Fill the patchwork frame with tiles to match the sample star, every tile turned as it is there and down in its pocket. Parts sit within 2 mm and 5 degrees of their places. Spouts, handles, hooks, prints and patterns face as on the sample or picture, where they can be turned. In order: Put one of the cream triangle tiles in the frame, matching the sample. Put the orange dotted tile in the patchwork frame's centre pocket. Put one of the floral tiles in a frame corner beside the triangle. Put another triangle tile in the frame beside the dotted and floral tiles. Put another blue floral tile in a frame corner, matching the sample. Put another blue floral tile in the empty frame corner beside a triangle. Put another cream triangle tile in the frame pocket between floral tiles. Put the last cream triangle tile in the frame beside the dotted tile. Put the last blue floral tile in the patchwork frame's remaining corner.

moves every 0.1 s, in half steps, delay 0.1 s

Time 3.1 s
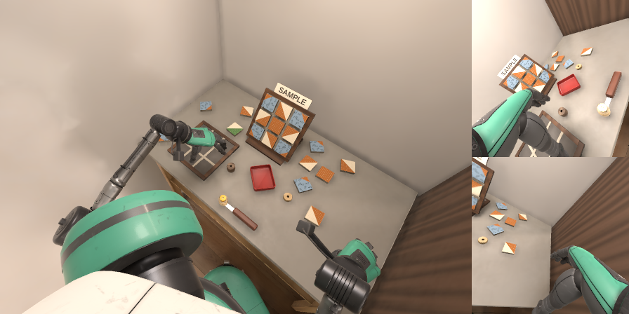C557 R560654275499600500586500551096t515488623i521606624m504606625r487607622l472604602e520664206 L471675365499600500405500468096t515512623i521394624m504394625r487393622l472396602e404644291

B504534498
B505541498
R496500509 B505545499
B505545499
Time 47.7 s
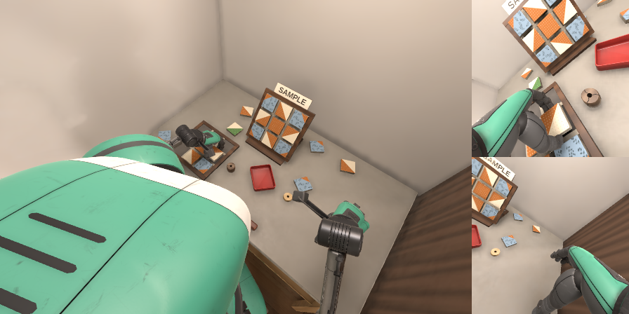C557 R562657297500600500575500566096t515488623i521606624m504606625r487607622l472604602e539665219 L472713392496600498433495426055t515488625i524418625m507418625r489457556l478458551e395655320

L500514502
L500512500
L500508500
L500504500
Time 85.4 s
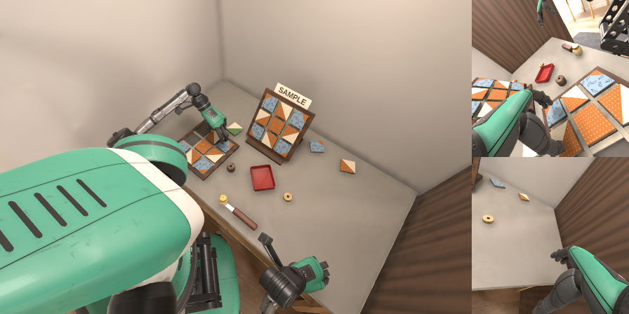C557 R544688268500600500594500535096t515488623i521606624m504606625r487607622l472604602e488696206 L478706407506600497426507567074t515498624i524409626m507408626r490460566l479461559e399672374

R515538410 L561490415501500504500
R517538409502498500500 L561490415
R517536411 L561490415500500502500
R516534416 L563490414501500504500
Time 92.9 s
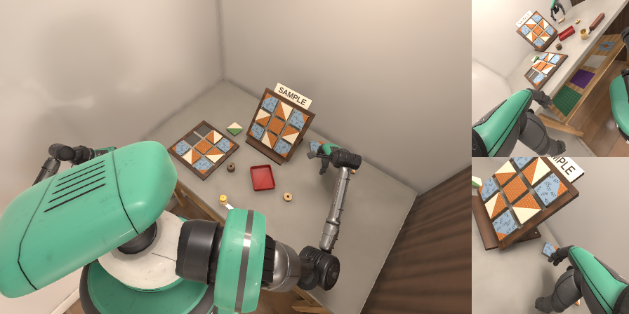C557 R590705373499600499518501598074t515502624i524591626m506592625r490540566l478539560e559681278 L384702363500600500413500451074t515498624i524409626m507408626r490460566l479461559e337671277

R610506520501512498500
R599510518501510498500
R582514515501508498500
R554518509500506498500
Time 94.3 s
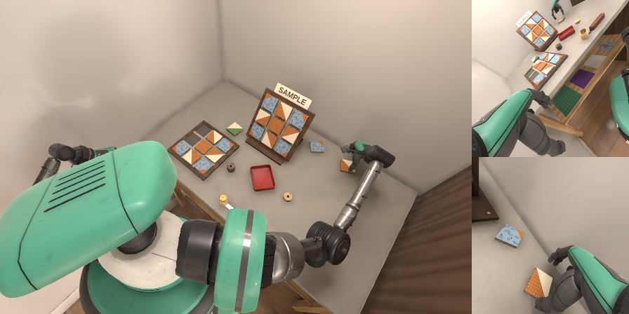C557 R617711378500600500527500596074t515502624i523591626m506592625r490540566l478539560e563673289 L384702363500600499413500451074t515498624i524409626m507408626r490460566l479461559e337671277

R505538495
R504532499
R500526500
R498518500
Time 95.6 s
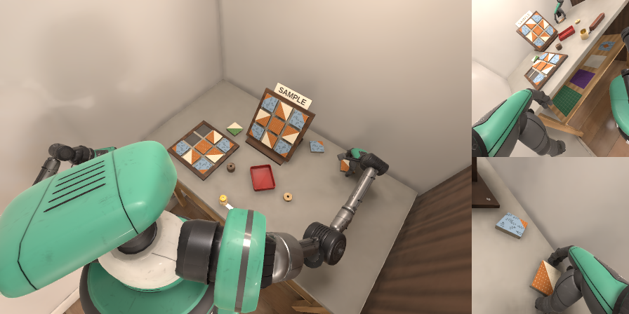C557 R618721377500600501528499596074t515502624i523591626m506592625r490540566l478539560e561675289 L384702363500600499413500451074t515498624i524409626m507408626r490460566l479461559e337671277

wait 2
R500502500
R500504500
R498506500
Rt499500500m501500500
hold
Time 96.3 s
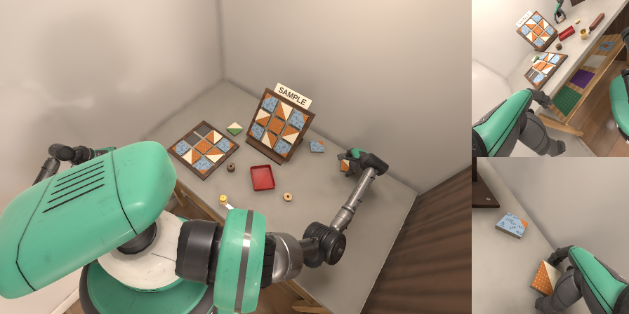C557 R618721377500600500528500596074t515502624i523591626m506592625r490540566l478539560e561675289 L384702363500600500413500451074t515498624i524409626m507408626r490460566l479461559e337671277

hold
R500498498502498501500t500506500i500495500m500494500
R500492498504498501500i500490500m500489500
R501490498t501506500m500495500
Rt500505500i500496500m500495500
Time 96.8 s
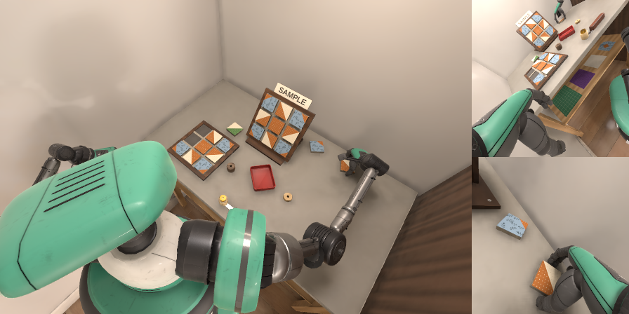C557 R618720377500600502527498596062t515507624i523584626m506584625r490540566l478539560e561675289 L384702363500600499413500451074t515498624i524409626m507408626r490460566l479461559e337671277

Rt500505500i500498500
Rt500508500i500496500m500496500l501501499
Rt501523498i499488499m500490498r500500497l501501498
R500500500t503535493i499482497m499483496l501500497
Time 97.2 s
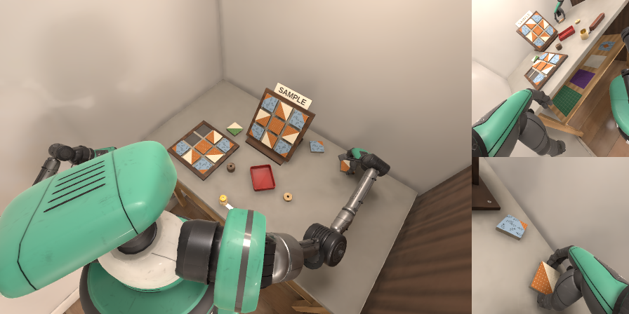C557 R618720377500600502527498596055t515511624i524581626m506582625r490540566l479539559e561675288 L384702363500600499413500451074t515498624i524409626m507408626r490460566l479461559e337671277

Rt502529495i499485498m499486497r500500497l501500497
Rt502521497i499489499m500490498r500500497
R500498500t501513498i499493499m500494498r500500497l500500498
R500486500t501508499i500496499m500496499r500500497l500500498
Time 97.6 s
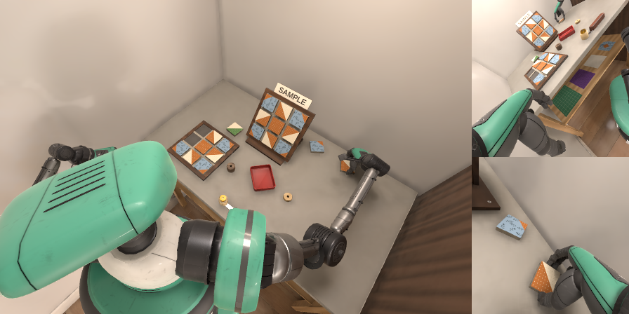C557 R618720377500600502527498596053t515512625i524580626m506581625r490540562l479539556e561675288 L384702363500600499413500451074t515498624i524409626m507408626r490460566l479461559e337671277

R498468500t501506500i500497500m500498500r500500497l500500498
R496440499t501504500i500498500m500499500l500501498
R489420497t500504500r499501499
R469410493500496500500t500508500i500496500m500497500l500501499
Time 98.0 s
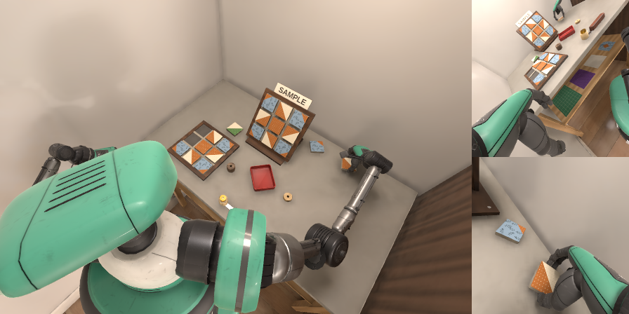C557 R618711377500600502527498596056t515511625i524581625m506582625r491540559l479540553e563673287 L384702363500600499413500451074t515498624i524409626m507408626r490460566l479461559e337671277

R444414489500492500500t500512499i499494499m500495499r500501499l500501499
R417436488498488500500t500513499i499493500m500494499r500501498
R400460486498486500500l500501499e487524472
R389484484498484500500t501510499i500494499m500495499r500501499l500501499e478534470
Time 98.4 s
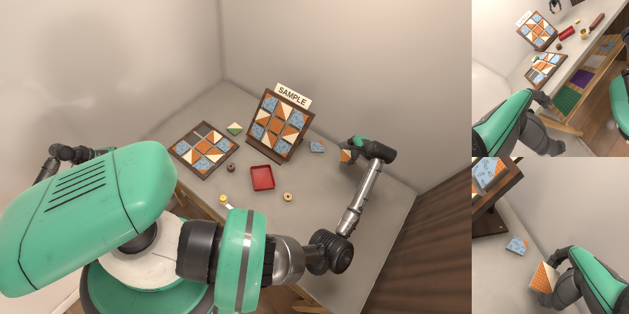C557 R605696375501600502521498598054t515511625i523581626m507581625r490541557l478541552e563675281 L384702363500600499413500451074t515498624i524409626m507408626r490460566l479461559e337671277

R385498485498482500500t501509499i500495499m500496499r500501499
R385502485498482500500t501508499r500501499
R385502485498484500500i500496500m500497500
R385504483498484500500t501507500i500497500
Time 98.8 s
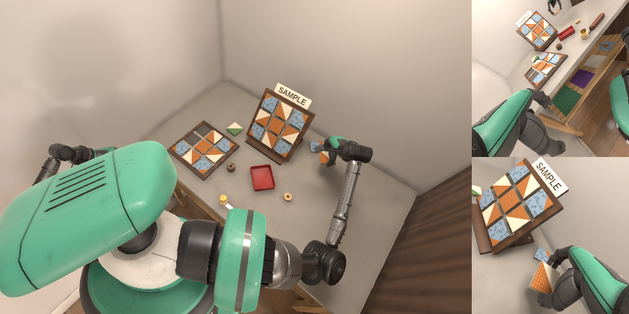C557 R581694372501600502510498599055t515511624i524581625m507581625r490543556l478542551e558682275 L384702363500600499413500451074t515498624i524409626m507408626r490460566l479461559e337671277

R383504484498482500500
R383504484498482500500t500506500
R385504485499484502500t500507500
R386504487499484502500t500510499i499494499m499495499
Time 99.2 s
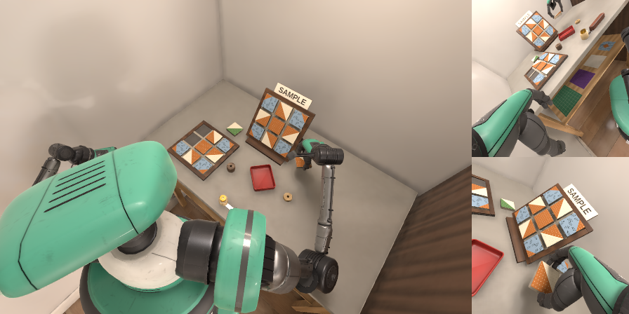C557 R557694369502600501498499600055t515511624i524581625m507581625r490543556l478542551e554686271 L384702363500600499413500451074t515498624i524409626m507408626r490460566l479461559e337671277

R386502489498482500500t500511499i499493500
R387502493498482500500m500494499e481514515
R386500498498482500500t501510499i500494500m500495499
R386500506498482500500t501509499i500495499m500496499
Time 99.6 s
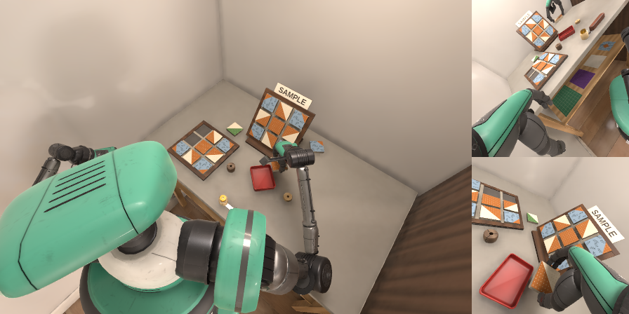C557 R533695367501600500486500599054t515511624i523580626m506581625r490543556l478542551e551688274 L384702363500600499413500451074t515498624i524409626m507408626r490460566l479461559e337671277

R387500512498480500500t501508500
R389500517498480500500t500507500i500496500m500497500r500500501
R390500523498480500500i500497500l501499501
R393500533498478500500t500509500i500496500r500500501
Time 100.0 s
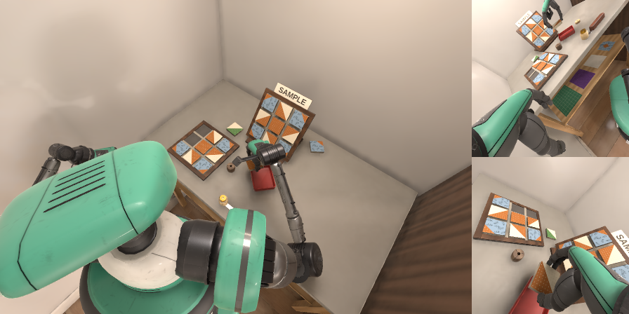C557 R509694370502600499472501596055t515510624i524580625m506581625r490543557l478542551e546690286 L384702363500600499413500451074t515498624i524409626m507408626r490460566l479461559e337671277

R395500541500478500500e450508574
R399500548500478500500m500496499
R402500555499478502500t501509499
R407498564499476502500t501510499i499495499m500495499r499500499
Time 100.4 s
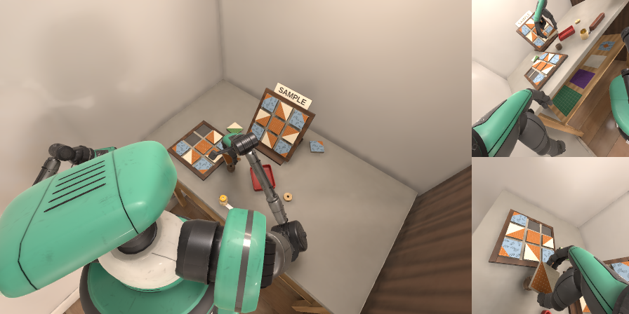C557 R487695379502600498457503590055t515510625i524580625m507581625r490542557l479541552e536690303 L384702363500600499413500451074t515498624i524409626m507408626r490460566l479461559e337671277

R411498572500476502500l500501499
R416498577500476500500r500501499
R417498579500476500500t501509499i500495500m500496499e462452578
R417500580500476502500t501508499i500496500e479432580
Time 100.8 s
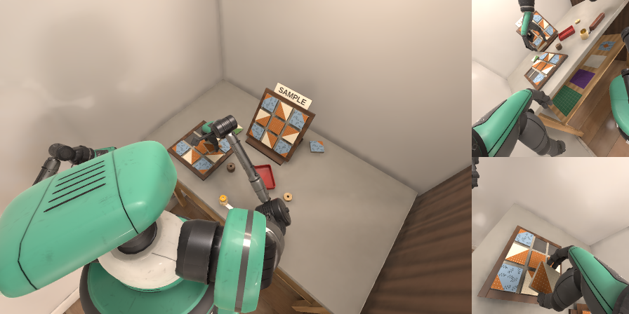C557 R468695394503600497442504581055t515511624i524580625m507581625r490543556l478542551e525683320 L384702363500600500413500451074t515498624i524409626m507408626r490460566l479461559e337671277

R421506580499478502500t500507500m500497500r500500501l500499501e478426576
R429522578499480504500r500499501e455440561
R433542570501482504500t500507500r500499502
R451560551501486504500l501500501
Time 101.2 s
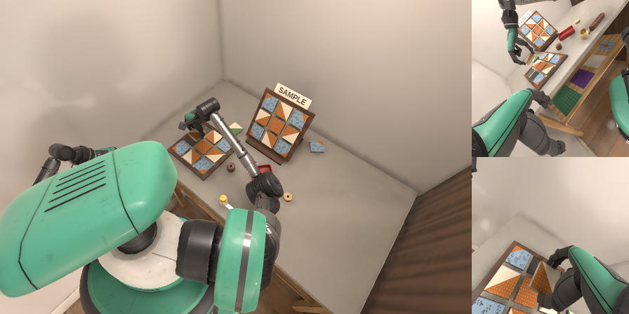C557 R452698410503600496429505570055t515510624i524580625m507581626r490542557l478541552e516670333 L384702363500600499413500451074t515498624i524409626m507408626r490460566l479461559e337671277

R472568530500492502500t501508500
R491558515
R499542504r500500499
R500522500t500509499i499495500m500496499l500500499
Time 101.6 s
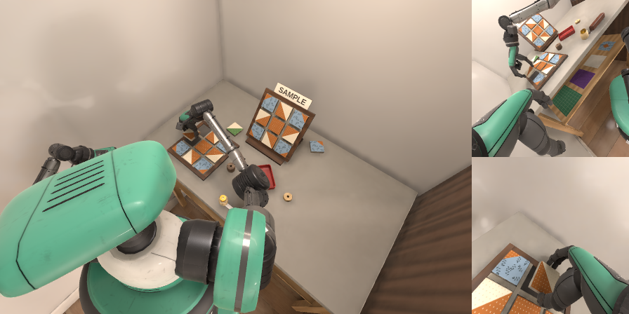C557 R446710415503600496425505566055t515510625i524580625m507581626r490542558l479541553e510670333 L384702363500600499413500451074t515498624i524409626m507408626r490460566l479461559e337671277

Rt500510499
Rr499501498
hold
Rt501508499
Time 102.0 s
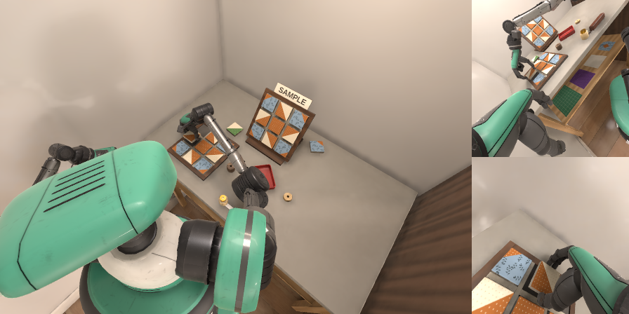C557 R446712415502600496426504567055t515511624i523581626m507581625r490543556l478541552e510671333 L384702363500600499413500451074t515498624i524409626m507408626r490460566l479461559e337671277

Rt501507500r500500501
Ri500496500
Rt500507500m499497500
Rl500500501
Rt500509499m500496499
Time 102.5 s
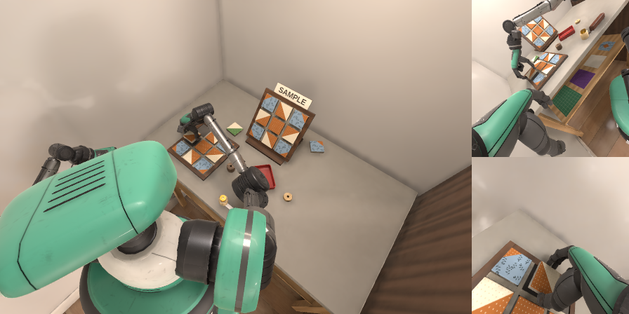C557 R446712415502600496426504567055t515510624i524580626m506581626r490543557l478541552e510671333 L384702363500600499413500451074t515498624i524409626m507408626r490460566l479461559e337671277

Ri500495499
R500500500r500500499l501500499
R499506496502498501500
R498512492502496501500t500508500i499497500m500497500
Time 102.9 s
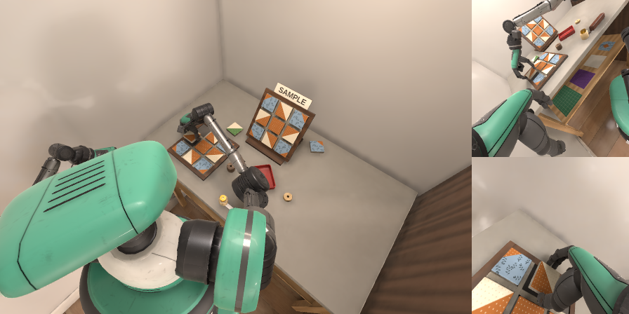C557 R446712415502600497426504567055t515510624i524580625m507580625r490543557l478541552e510671333 L384702363500600499413500451074t515498624i524409626m507408626r490460566l479461559e337671277

R500516492t500507500l500500501
R499514496r500500501
R500512500i500496500
R500508500t501508500
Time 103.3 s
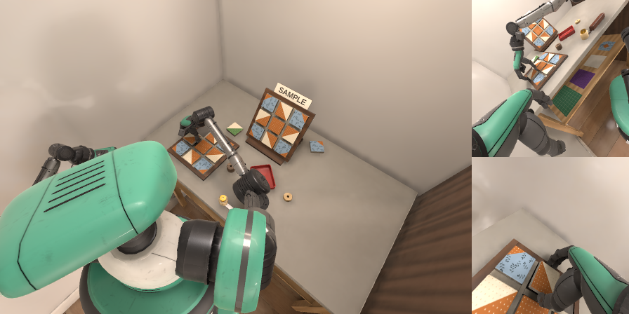C557 R446715414502600497424503565055t515510624i523581625m507581626r490543558l478541552e510673332 L384702363500600499413500451074t515498624i524409626m507408626r490460566l479461559e337671277

R500504500
hold
Ri500495500
Rt500509500m500496499r500500499l501500499
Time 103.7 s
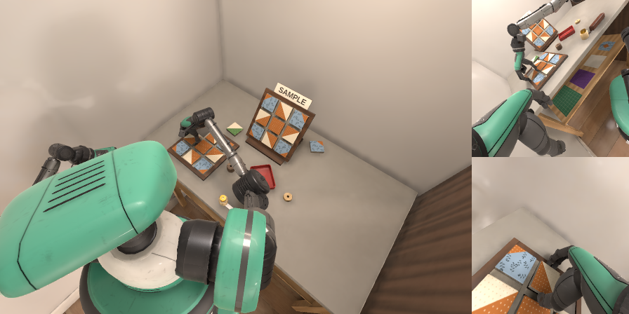C557 R446716414502600497424503565055t515510624i524581626m507581626r490543558l478541553e510673332 L384702363500600499413500451074t515498624i524409626m507408626r490460566l479461559e337671277

Rt500509499
R500500500501500498500
Rt500507500i499497500m500497500
R498498500501500498500t500502500i500499500m500499500
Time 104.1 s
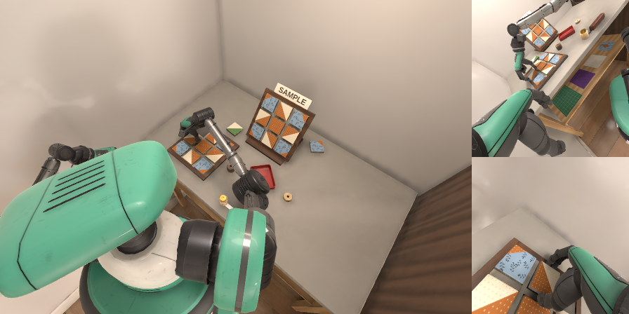C557 R446716414503600498424503565055t515510624i524580626m507581625r490543557l479541552e510673332 L384702363500600499413500451074t515498624i524409626m507408626r490460566l479461559e337671277

R498498500t500499500i500501500m500501500
Rt500499500i500501500m500501500
R500498500t500498500i500502500m500502500
R500492500t500498500i500503500m500503500
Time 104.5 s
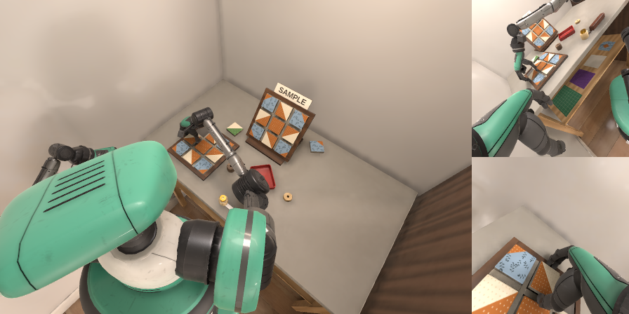C557 R446716414504600498425504565058t515509624i524582626m507582626r490543557l479541552e510673332 L384702363500600499413500451074t515498624i524409626m507408626r490460566l479461559e337671277

R500486500t500497500
R500478500t500493500i500509500m500508500r500500502l500499503
R500474500t500495500r500497504
R500480500r500498506
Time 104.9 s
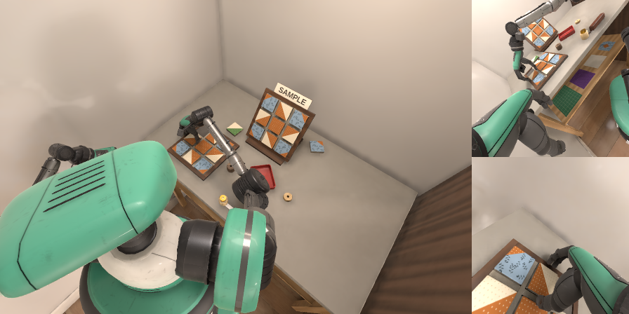C557 R445713414503600498425504566070t515503624i524589626m507588626r490542559l479540553e510672332 L384702363500600499413500451074t515498624i524409626m507408626r490460566l479461559e337671277

Rl501498503
Rr500500504l501498503
hold
R500496500r500500502l500500502
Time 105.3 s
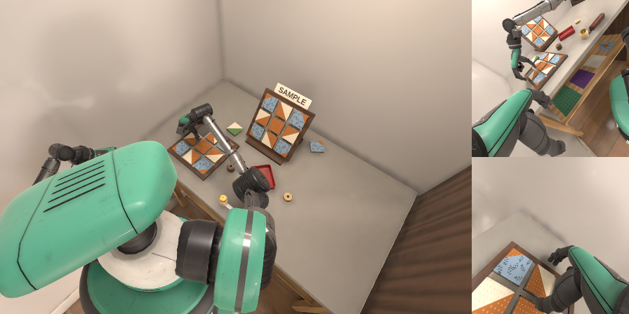C557 R445711414503600498425504566074t515502624i524592626m507591626r490540565l479538557e510671333 L384702363500600499413500451074t515498624i524409626m507408626r490460566l479461559e337671277

R500484498
R500466498
R500440500l500501501
R500416500
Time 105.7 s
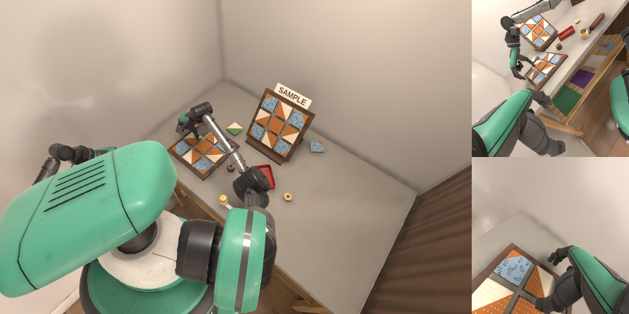C557 R445707414503600498425504565074t515502624i524592626m507591626r490540566l479538559e511669334 L384702363500600499413500451074t515498624i524409626m507408626r490460566l479461559e337671277

R500396498
R499388496
R499384496
R501382498
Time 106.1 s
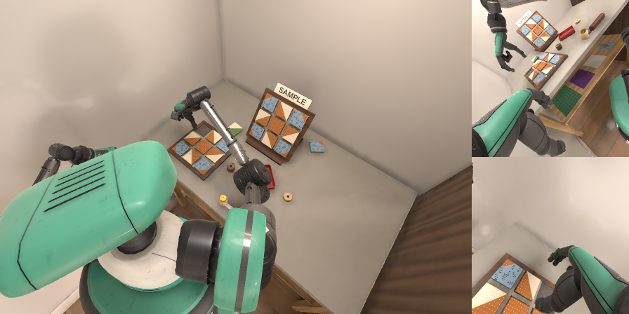C557 R445685414503600499425503566074t515502624i524592626m507591626r490540566l478539559e511661338 L384702363500600499413500451074t515498624i524409626m507408626r490460566l479461559e337671277

R505384495500502500500
R512388489500504500500e507442521
R528398472500508500500e540446513
R549412455500514500500e577452502
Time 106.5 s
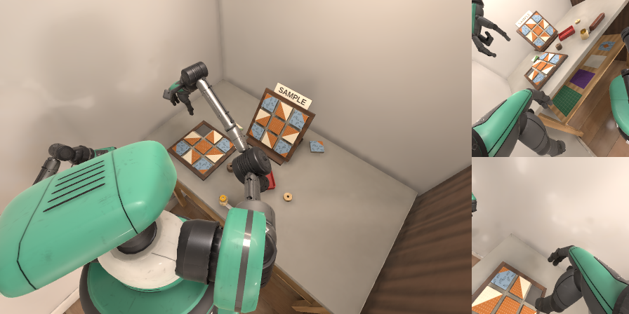C557 R447661413503600499426503567074t515502624i524592626m507591626r490540566l478539559e514650342 L384702363500600499413500451074t515498624i524409626m507408626r490460566l479461559e337671277

R567442438500520500500e600470487
R579472427500524500500e603496474
R585492421500526500500
R588500422500526500500
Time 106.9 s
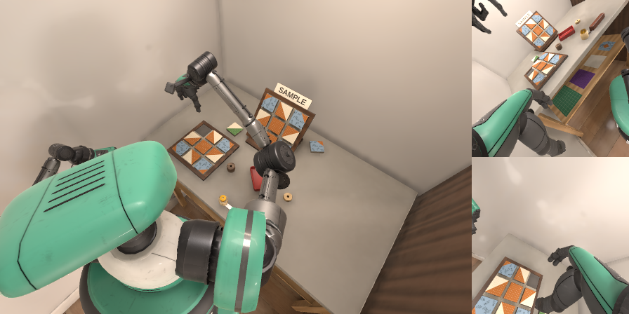C557 R461650400503600500437502577074t515502624i524592626m507591626r490540566l478539559e534648338 L384702363500600499413500451074t515498624i524409626m507408626r490460566l479461559e337671277

R594502431498526500500
R601504442498526500500
R606504455498524500500
R612502468498522500500
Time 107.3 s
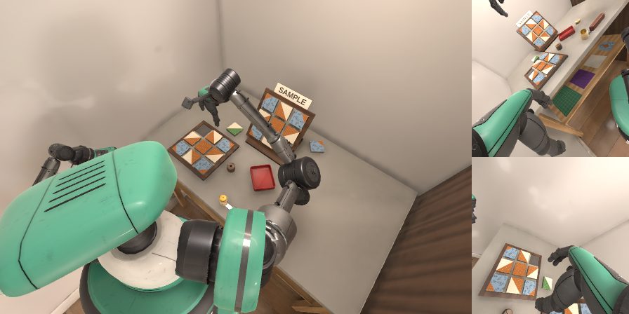C557 R481650386502600500452501588074t515502624i524592626m507591626r490540566l478539559e550652326 L384702363500600499413500451074t515498624i524409626m507408626r490460566l479461559e337671277

R615500482500522500500
R615502492500522500500
R616502502500520500500
R615500508498518500500
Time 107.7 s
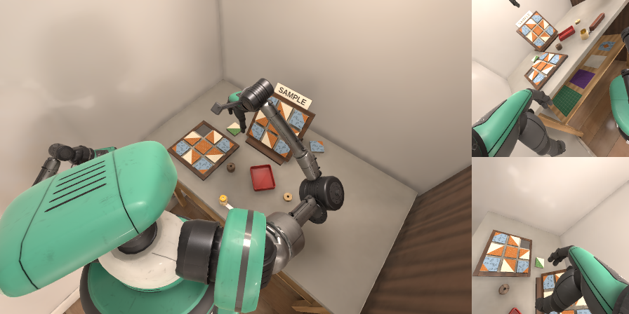C557 R505650383501600500467500594074t515502624i524592626m507591626r490540566l478539559e562653313 L384702363500600499413500451074t515498624i524409626m507408626r490460566l479461559e337671277

R613498515500516500500
R613498521500516500500
R612498526500516500500
R613498530500514500500
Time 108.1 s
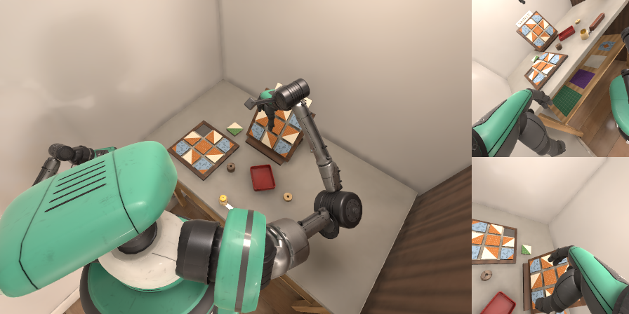C557 R529650387501600499478501598074t515502624i524592626m507591626r490540566l478539559e568651304 L384702363500600499413500451074t515498624i524409626m507408626r490460566l479461559e337671277

R611498532502514500500
R611500532502514500500
R611498530502516500500
R611498530500516500500
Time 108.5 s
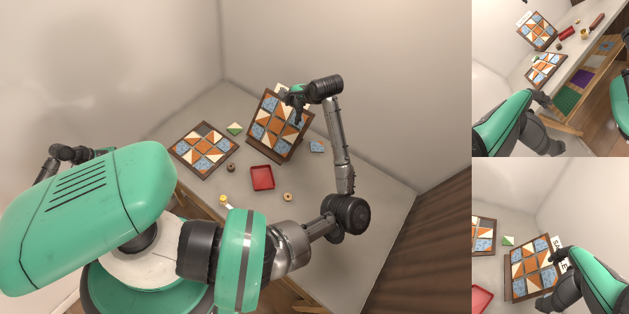C557 R553650393500600500488500599074t515502624i524592626m507591626r490540566l478539559e570649302 L384702363500600499413500451074t515498624i524409626m507408626r490460566l479461559e337671277

R609496533502514500500
R609498533502514500500
R609502533502514500500
R603512532502514500500
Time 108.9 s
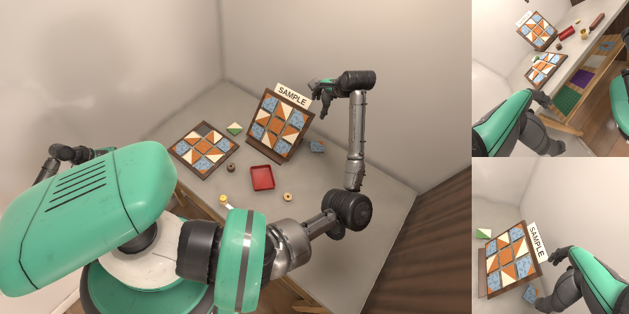C557 R576650400500600500499500600074t515502624i524592626m507591626r490540566l478539559e569645306 L384702363500600500413500451074t515498624i524409626m507408626r490460566l479461559e337671277

R570550524502510500500
R536588514
R512610507
R503614503
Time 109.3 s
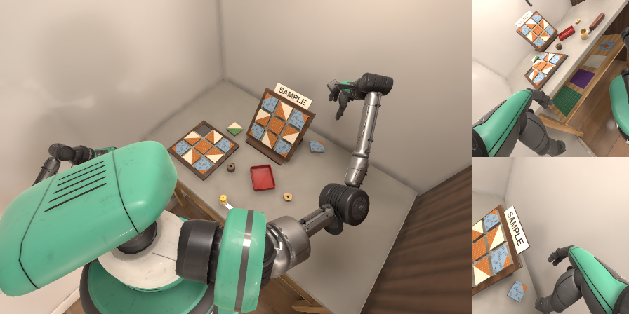C557 R589663404500600500505500600074t515502624i524592626m507591626r490540566l478539559e569649305 L384702363500600499413500451074t515498624i524409626m507408626r490460566l479461559e337671277

R499614502
R499614502500502500500
R499614502
R500612502
